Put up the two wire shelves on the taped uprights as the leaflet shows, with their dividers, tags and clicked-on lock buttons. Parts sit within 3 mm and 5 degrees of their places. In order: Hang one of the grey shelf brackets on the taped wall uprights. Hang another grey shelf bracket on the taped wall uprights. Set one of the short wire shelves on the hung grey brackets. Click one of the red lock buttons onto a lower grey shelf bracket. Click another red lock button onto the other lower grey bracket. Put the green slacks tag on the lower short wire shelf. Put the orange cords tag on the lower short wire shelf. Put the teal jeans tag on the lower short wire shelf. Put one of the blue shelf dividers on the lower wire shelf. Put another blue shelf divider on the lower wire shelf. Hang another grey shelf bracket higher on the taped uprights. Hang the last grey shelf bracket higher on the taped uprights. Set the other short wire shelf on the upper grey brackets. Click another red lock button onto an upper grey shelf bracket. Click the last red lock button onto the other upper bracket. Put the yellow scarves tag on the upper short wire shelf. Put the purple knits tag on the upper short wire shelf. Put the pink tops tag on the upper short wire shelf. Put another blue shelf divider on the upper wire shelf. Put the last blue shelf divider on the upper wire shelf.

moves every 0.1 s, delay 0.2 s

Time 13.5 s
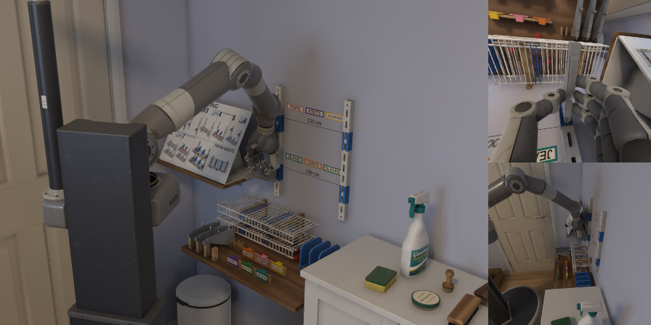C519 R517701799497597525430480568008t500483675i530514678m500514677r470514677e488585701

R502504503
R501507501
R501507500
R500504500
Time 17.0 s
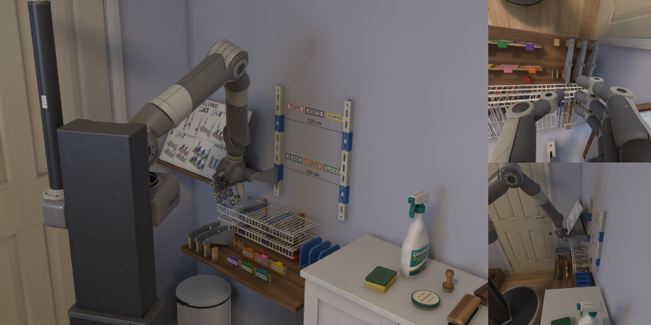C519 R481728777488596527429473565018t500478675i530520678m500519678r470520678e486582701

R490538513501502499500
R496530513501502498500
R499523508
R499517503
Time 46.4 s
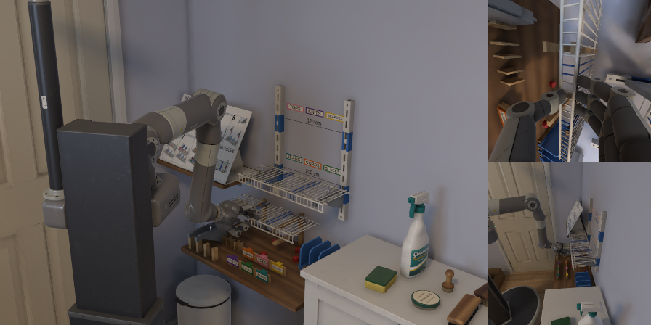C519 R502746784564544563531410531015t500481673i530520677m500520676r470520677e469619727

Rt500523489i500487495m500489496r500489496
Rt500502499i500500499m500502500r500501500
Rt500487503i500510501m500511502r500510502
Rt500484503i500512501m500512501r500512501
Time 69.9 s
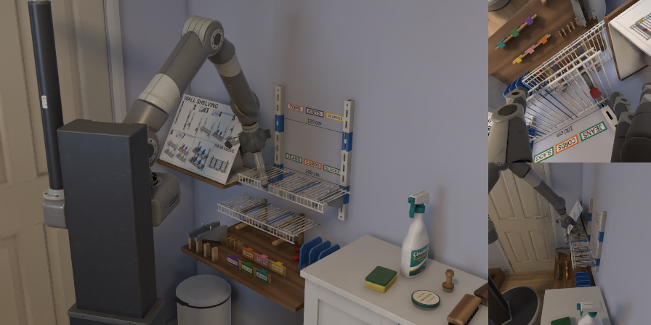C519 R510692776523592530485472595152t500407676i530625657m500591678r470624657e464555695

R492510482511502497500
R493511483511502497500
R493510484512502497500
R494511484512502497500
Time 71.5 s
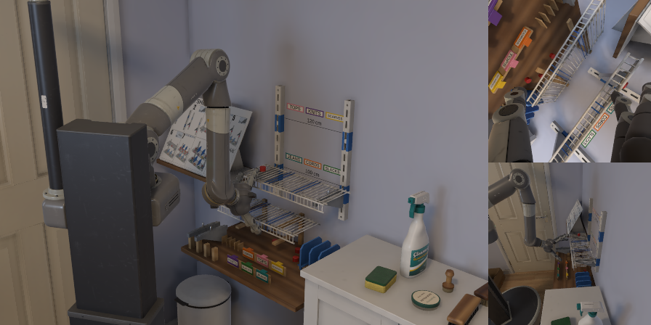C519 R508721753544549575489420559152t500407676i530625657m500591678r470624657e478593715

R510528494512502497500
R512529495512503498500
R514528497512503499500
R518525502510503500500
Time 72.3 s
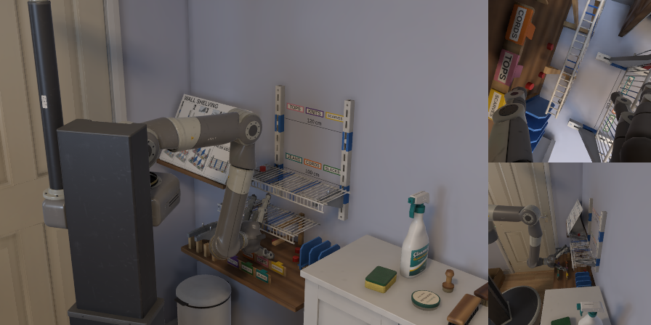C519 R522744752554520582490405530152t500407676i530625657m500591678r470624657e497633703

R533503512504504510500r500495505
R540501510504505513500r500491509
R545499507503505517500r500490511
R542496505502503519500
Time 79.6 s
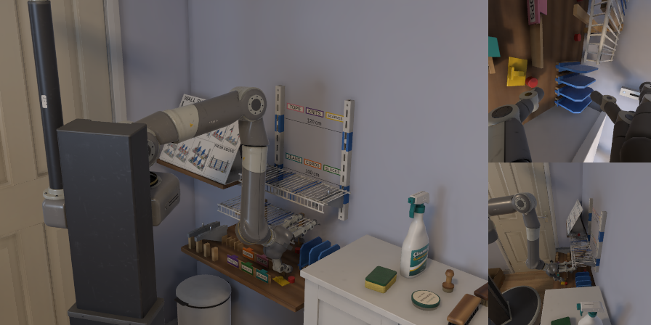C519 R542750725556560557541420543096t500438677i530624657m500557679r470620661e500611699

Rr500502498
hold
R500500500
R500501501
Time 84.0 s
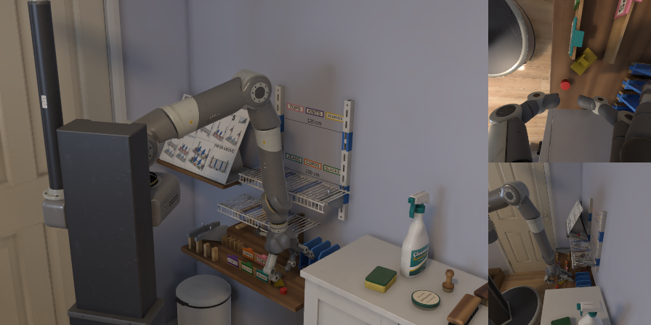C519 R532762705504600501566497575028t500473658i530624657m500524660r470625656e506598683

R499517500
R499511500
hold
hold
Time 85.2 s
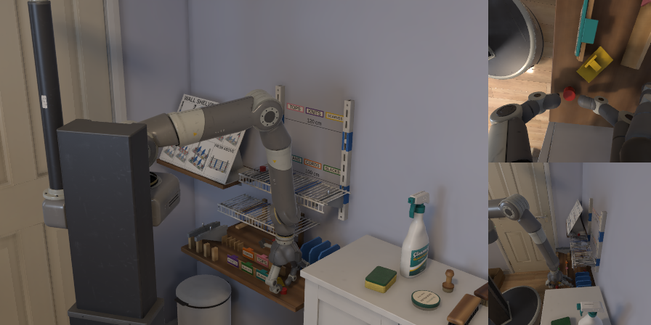C519 R531774705500600500566500575028t500473658i530624657m500524660r470625657e511611680

hold
hold
hold
R500500500t500505500m500495500
R500501500
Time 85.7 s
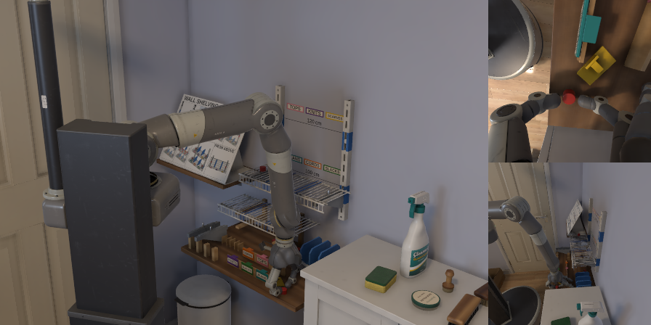C519 R531775705500600500566500575028t500473658i530624657m500524660r470625657e511612680

Rm500495500
Rt500503500m500495500
Rt500498500m500499500
Rt500501498i500498502m500495497r500498502
R500500499499500500500i500494505r500494505
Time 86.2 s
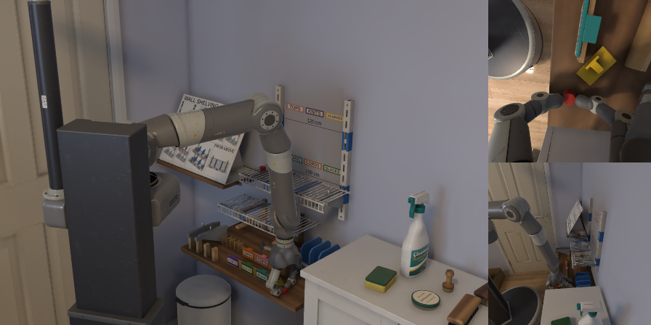C519 R531775705500600500566500575019t500477658i530624657m500519661r470625657e511612680

R500499500t500503499m500495498r500493506
R500492500i500495504r500493506
R500484500t500504499i500494504r500493505
R500475500500499499500i500493505m500495498
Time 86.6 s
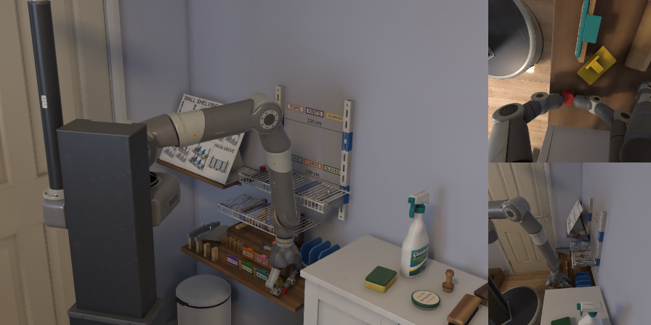C519 R531774705500600499566500575016t500477657i530619662m500517659r470618662e510611681

R500469501499497498500t500505498i500492505m500494498r500495503
R500465502497492496500t500506498i500493505m500493497r500494504
R500463503495487494500i500493504m500492497r500493504
R499464504493485494500t500507497i500494504m500490496r500493504
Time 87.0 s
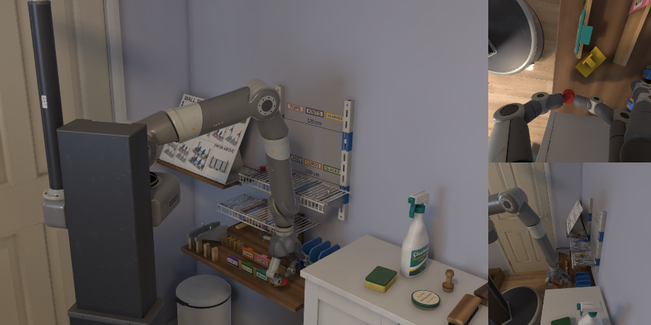C519 R531761705504600498561499579016t500478658i530610668m500517660r470611667e506598683

R498466504493485494500i500494503m500489495r500494504
R499468504493485493500t500508496i500495503m500488494r500495503
R499468504493485492500i500495503m500487494r500494503
R498467504493485493500t500509495i500495503m500486493r500494503e465475522
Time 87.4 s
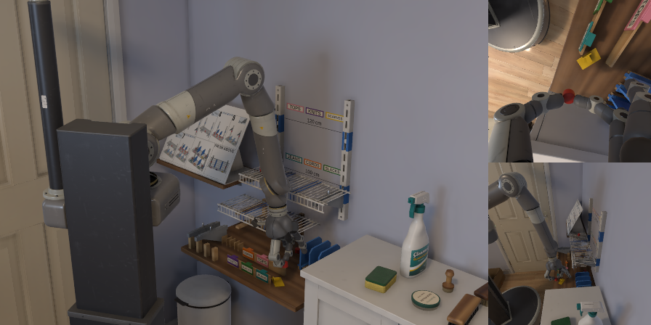C519 R531745706515598491542502591015t500478658i530603672m500517660r470603672e494584694

R497466504493485493500i500495503r500495503e465475517
R498466503493485493500
R498465503494485493500i500497501r500497501
R498463503494484494500
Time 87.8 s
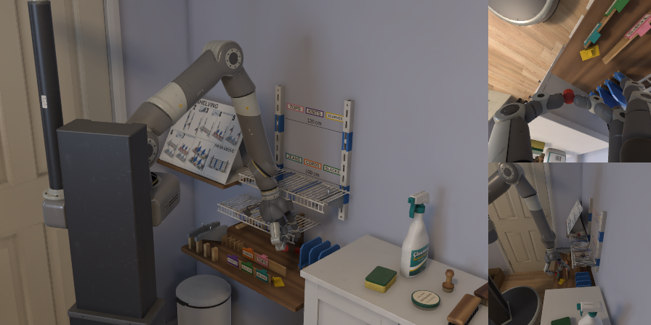C519 R531730708528595486520508598015t500478658i530597675m500517661r470597675e478573702

R498461503493484495500
R500458503493484497500
R502456503493484499500
R504457504494484503500
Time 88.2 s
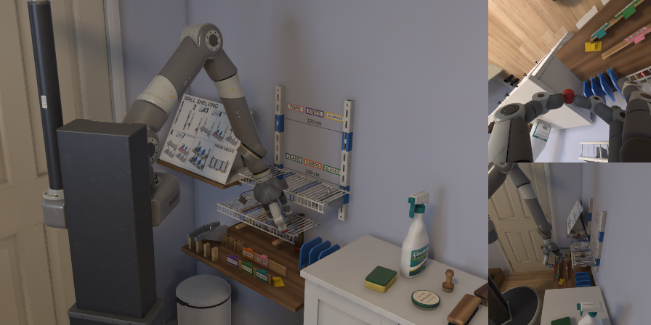C519 R530713709538591486496516599015t500478658i530595676m500517661r470595676e465560701

R507459505495486506500
R512464508497488508500
R516469512499489509500
R522476517500489510500
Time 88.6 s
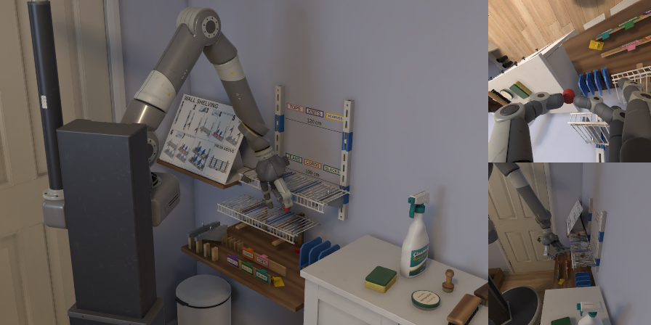C519 R533695711535593488473522594015t500478658i530595676m500517661r470595676e468549683

R529481522501490511500
R535486527502490512500
R538490530502489512500
R540492531503488512500
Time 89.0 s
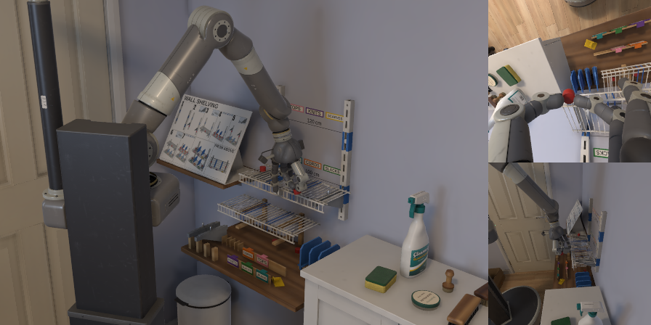C519 R547685722519598494453514587015t500478658i530595676m500517661r470595676e479552672

R540494531504488511500
R538496529505488510500
R535499527505489509500
R527503521504491506500
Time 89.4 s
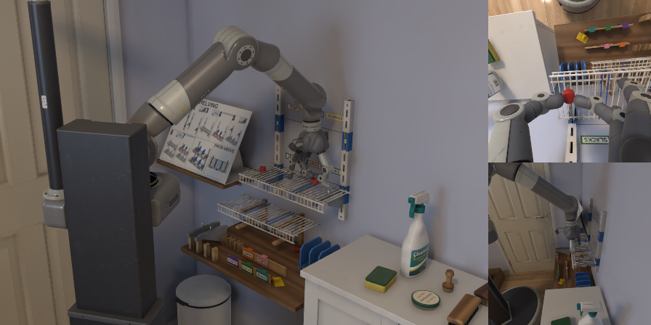C519 R562683734504600501438502579015t500478658i530595676m500517661r470595676e496568672

R518507514503494504500
R509510508
R503512503500499500500
R500509500
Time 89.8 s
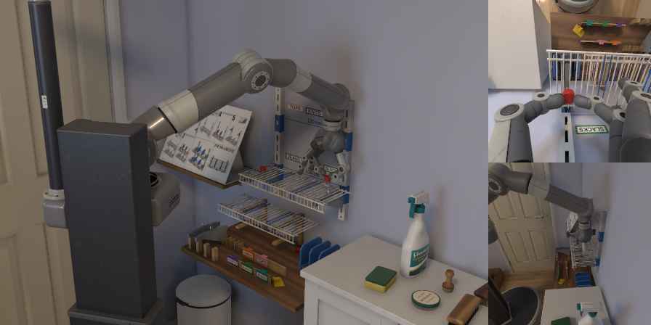C519 R570686740496600505431494572015t500478658i530595676m500517661r470595676e503582675

R500503500
R500500500501500499500
hold
hold
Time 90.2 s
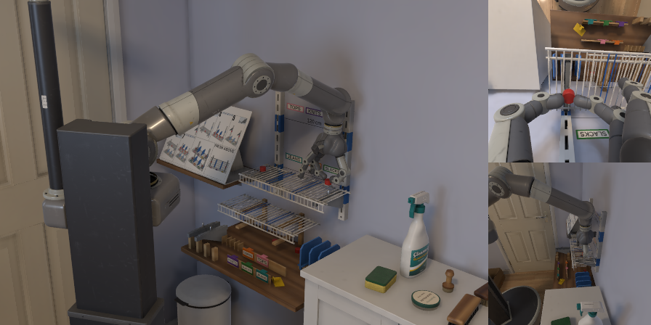C519 R570688741497600505431494572015t500478658i530595676m500517661r470595676e504583676

R501504500
R502509501
R502512501
R502511501
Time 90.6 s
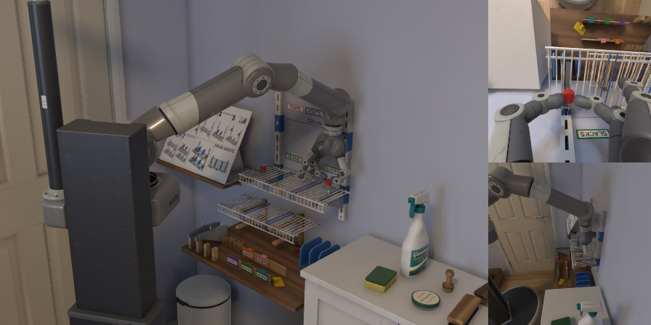C519 R571690741497600505431494572015t500478658i530595676m500517661r470595676e504585676

R501509501
R500508500
R500508500
R500507500
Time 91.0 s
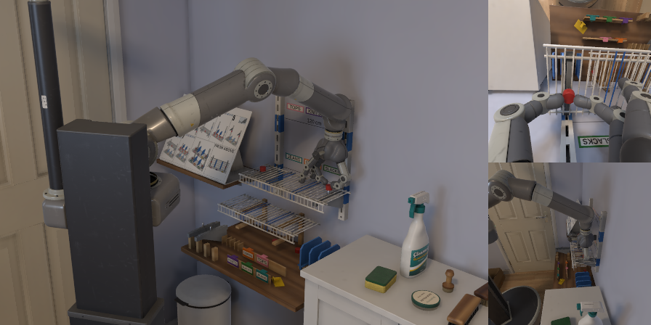C519 R571694741497600505431494572015t500478658i530595676m500517661r470595676e505587677

R500504500
R500501500
hold
hold
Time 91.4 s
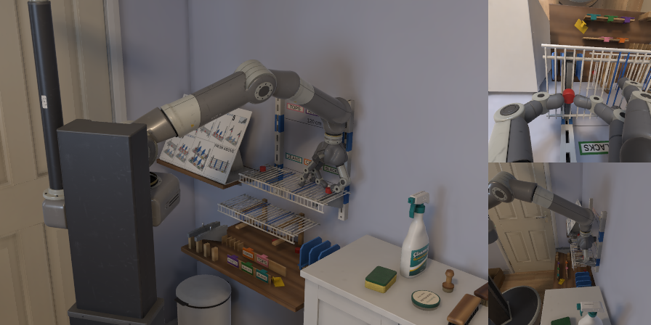C519 R571696741497600505431494572015t500478658i530595676m500517661r470595676e505588677

R500501500t500515492i500503499m500477486r500504499
R500504501t500523485i500504498m500466474r500505498
R500507501t500526482i500502499m500461469r500501499
R500508501t500527481i500499501m500460468r500498501
R500511501500500501500i500497501r500497501
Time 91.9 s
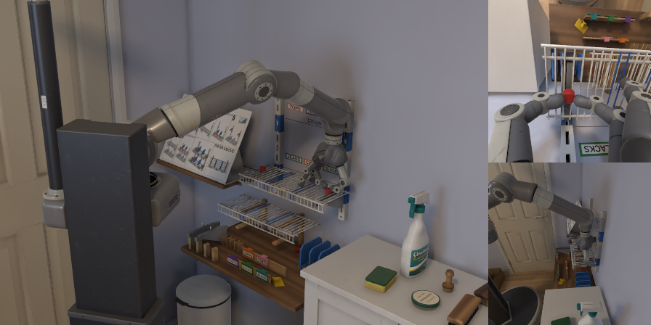C519 R571697741497600506431494572015t500479658i530598674m500517660r470599674e505589677

R500513501i500497501
R500516501t500527482i500498501r500498501
R499518502
R499520502
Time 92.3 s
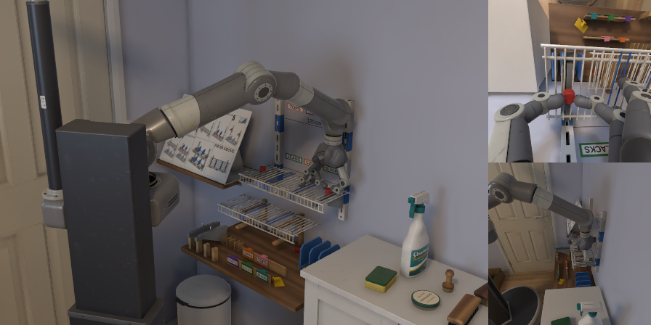C519 R571697741498600506431494572016t500479657i530596676m500518660r470595676e506589677

R500522502
R499523502
hold
hold
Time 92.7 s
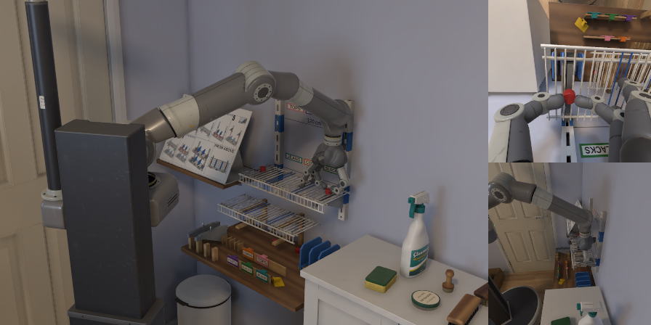C519 R571698741498600506431494572016t500479657i530595676m500518660r470595676e506589677

R500515502
R500509502
R500508502
R500508502
hold
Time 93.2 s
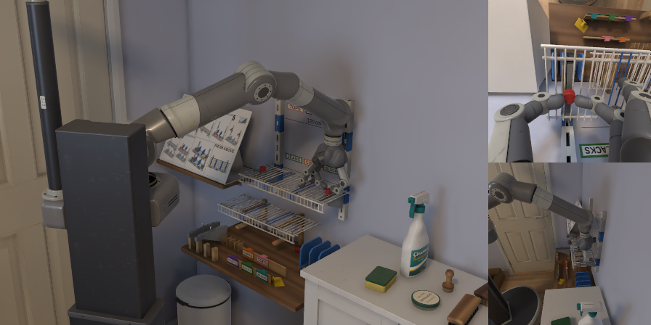C519 R571697741497600506431494572015t500479657i530595676m500518660r470595676e506589677

hold
R500505502t500514493m500476487
R500503502t500500499m500499500
R500503502t500498500m500501500
Rt500497500m500503500
R500502501t500496500m500505500
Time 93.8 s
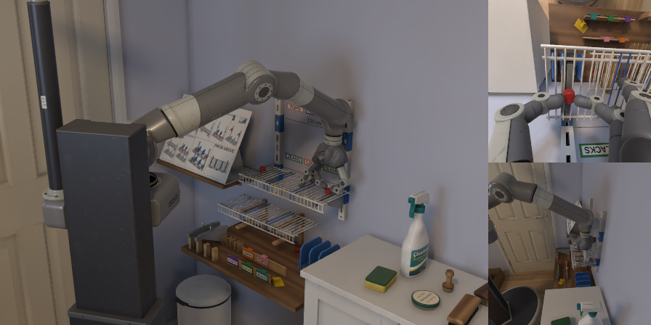C519 R571697741497600506431494572016t500479657i530595676m500517661r470595676e506589677

Rt500494500i500508496m500507500r500508496
Rt500494501i500517491r500519490
Rt500498501i500520488m500503500r500520488
R500499500i500516489r500515489
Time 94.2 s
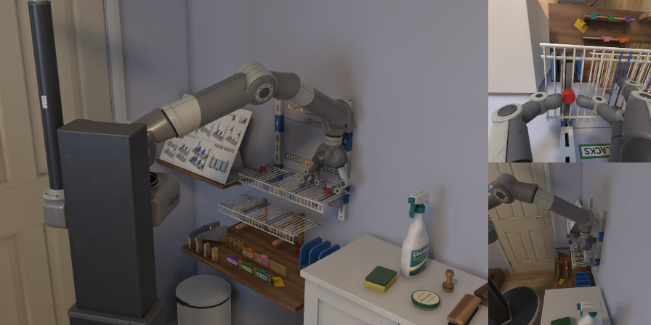C519 R571698741496600506431494572026t500474657i530599674m500523660r470599674e506589677

R500493499i500512491r500510492
R499486498i500509493r500509493
R495482497501500499500i500506495r500506495
R489483496502500498500r500503497
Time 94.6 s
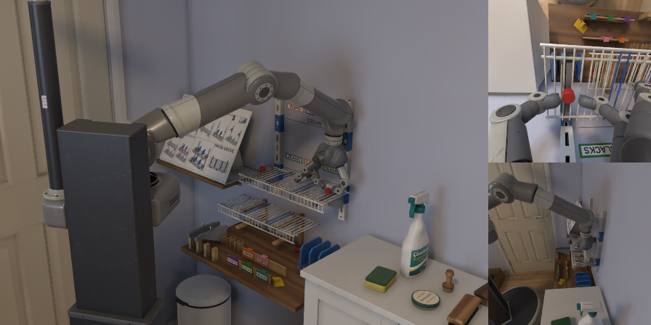C519 R571696741496600506431494572029t500473658i530621661m500525661r470619661e505587677

R477490492502500496500
R466498488503499496500
R459505486504498496500
R455510485505499495500
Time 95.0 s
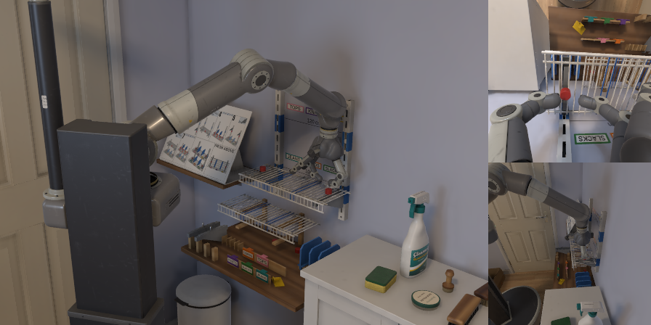C519 R564691739501600508431495572029t500473658i530624658m500525661r470624657e500573670

R453515486506499495500r500501500
R452521487506498496500
R455529491506498497500
R461536496506498497500
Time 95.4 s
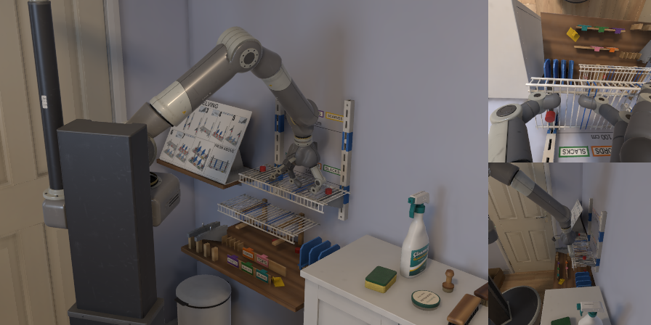C519 R544696733509598516429495570029t500473658i530624658m500525661r470625656e492560664

R466541500505499497500
R469544503504500496500
R472545505504501496500
R473544506503501496500
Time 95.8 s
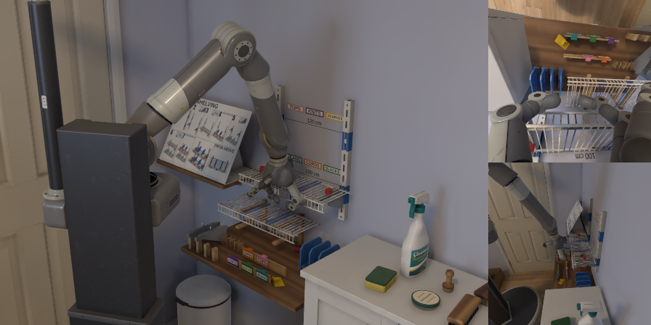C519 R528712732513596524427493568029t500473658i530624657m500525661r470625657e489562674

R475543506502501496500
R475542507502501495500e477530557
R475544507502502494500e474536556
R475545506501502494500e469542556
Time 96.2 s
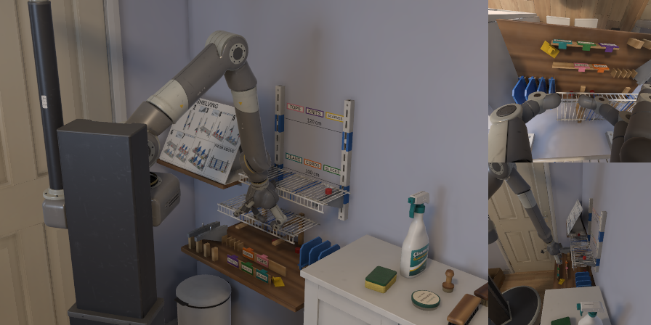C519 R515733735520594529428494570029t500473658i530624657m500525661r470625657e482573698

R475545506501501494500e467544551
R479542506501501494500e471544541
R485536504500501495500e478540529
R492528502500501497500
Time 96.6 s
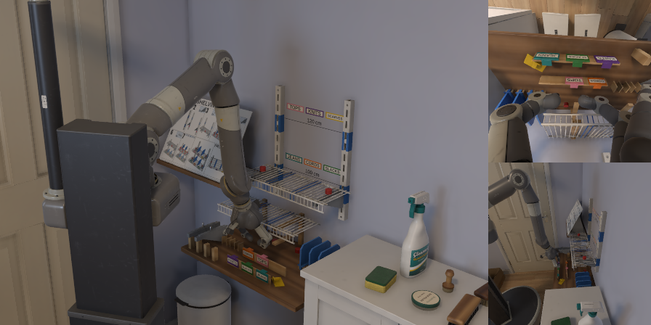C519 R505750737527592530430498571029t500473658i530624657m500525661r470625657e471592719

R498519500
R500509500
hold
hold
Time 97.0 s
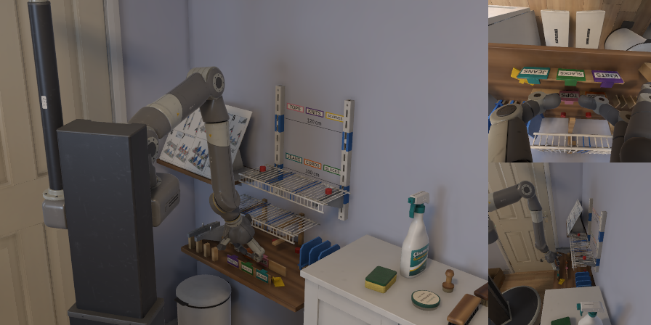C519 R503761738531591529431500572029t500473658i530624657m500525661r470625657e468601724

R500503501501500499500
R500508501502500498500
R500510501502500499500
R499511501502499499500
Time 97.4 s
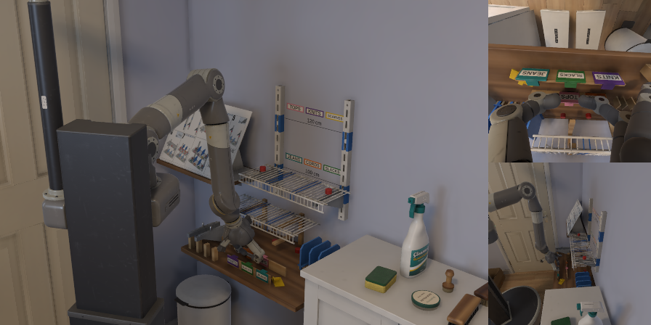C519 R503762739532590530431500572029t500473658i530624657m500525661r470625657e467603725

R500510500
R500509499500500500500
hold
hold
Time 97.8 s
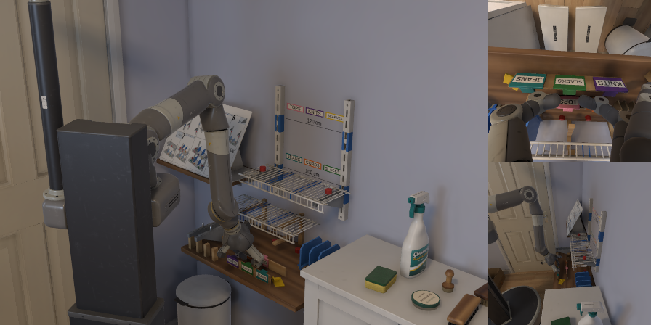C519 R503767739532589532430500571029t500473658i530624657m500525661r470625657e468608726

hold
R499501500t500505500m500494500
hold
R500501500t500505500m500494500
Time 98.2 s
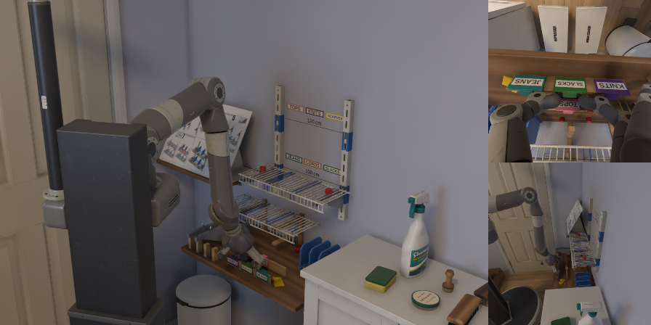C519 R503768739532589532430500572024t500475658i530624657m500522661r470625657e468608726

Rt500503500m500494500
Rt500503500m500494500
Rt500499500m500498500
Rt500501499i500499500m500495497r500498501
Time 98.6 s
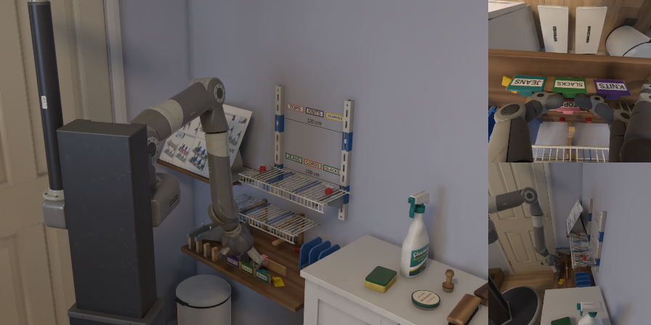C519 R503768739532589532430500572016t500478658i530624657m500518661r470625657e468608726

R500500500t500503497i500496504m500491494r500495505
R500492500t500506497i500493506m500488493r500493506
R500483500t500505497i500492506m500491495r500492506
R501473500t500503498i500492506m500495497r500492506
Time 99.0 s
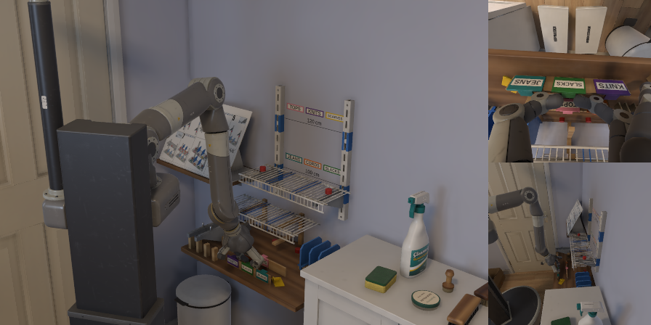C519 R503765739532589532430500572016t500477658i530619662m500516660r470619662e468607726

R503466499i500492506m500496498r500492506
R508459498499501498500i500492505r500492505
R513454496497502496500t500504498i500492505m500494497r500492505
R517452495497502496500t500505497i500492505m500493496r500492505e485457488
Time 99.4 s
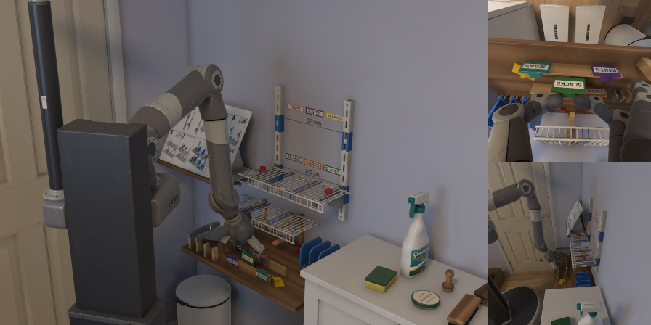C519 R504752738534589531431501572016t500477658i530610668m500516660r470610668e465593723

R520452493497502496500i500492505m500492496r500492505e489457484
R523452491497502496500t500506496i500493504m500491495r500492504
R522452492497501497500t500507496i500496502m500490494
R522453492r500496502
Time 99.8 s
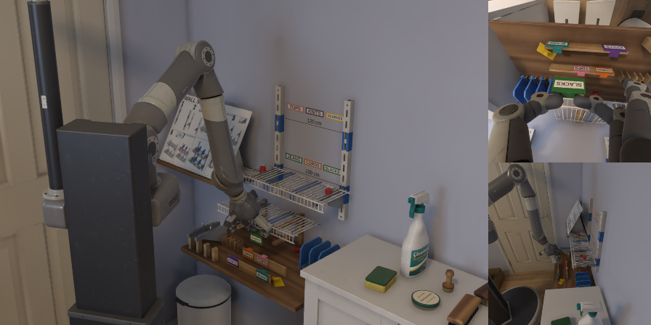C519 R513731735540588526433508574016t500477658i530601674m500517660r470600674e459574716

R524453491498500499500t500508496i500498501m500488494r500496501
R526454490r500497501
R526455491500499501500
R526461494
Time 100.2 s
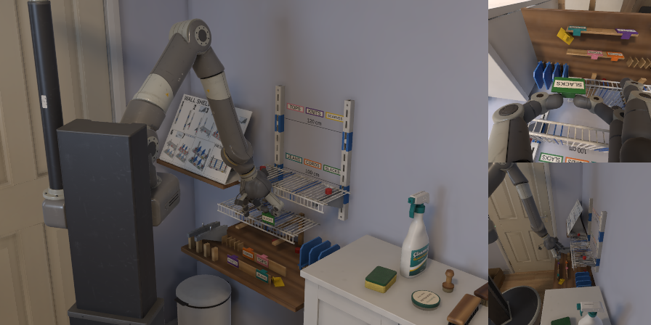C519 R525707730541588524433511573016t500477658i530598675m500517660r470595676e459558702

R527468496501499502500
R527475499501499503500
R527482501501500504500
R527487503502500504500
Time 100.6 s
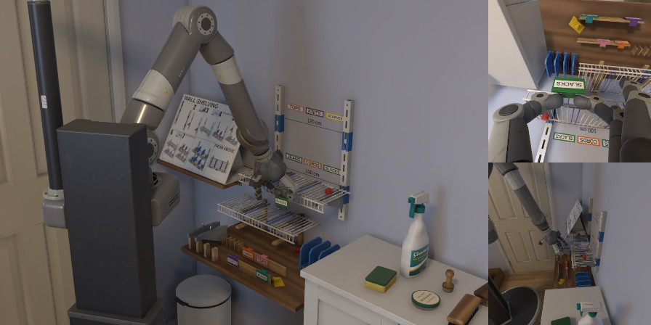C519 R535695728538589526431508572016t500477658i530598676m500517660r470595676e466548684

R526489505502499504500t500506497i500499500m500492496
R525492505502498504500t500505498m500493497
R523496506502498504500t500504498i500499500m500494498e526511477
R518502508502499503500t500505498i500498500m500493497
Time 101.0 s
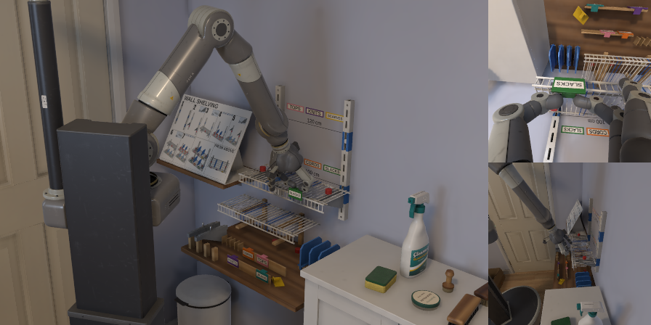C519 R546690730532590528430503572016t500477658i530597676m500517660r470595676e479550669

R511507509t500504498i500499500m500494497r500501500
R505506506i500501499r500502499
Ri500502499r500502499
Ri500502499
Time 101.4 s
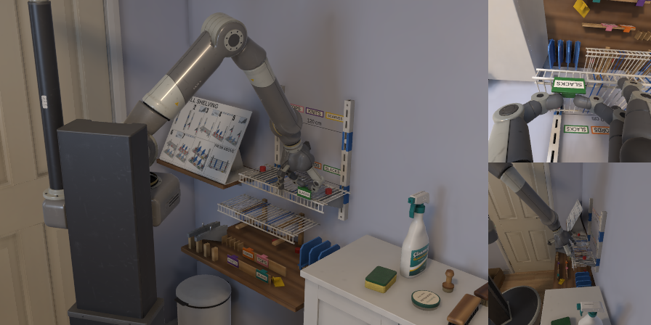C519 R552692733530591530430500571016t500477658i530596675m500517661r470596676e485554667

hold
R500500501501500499500
R500501501502500498500
R499502500502500497500
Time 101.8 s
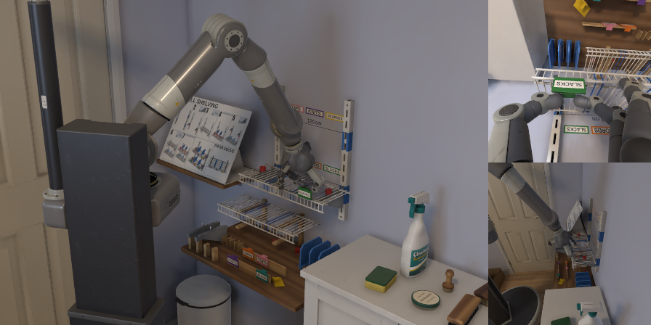C519 R552692733531590531430500571016t500477658i530597675m500517661r470597675e485554667

R499503500502500496500
R499503500503500496500
hold
R501500499
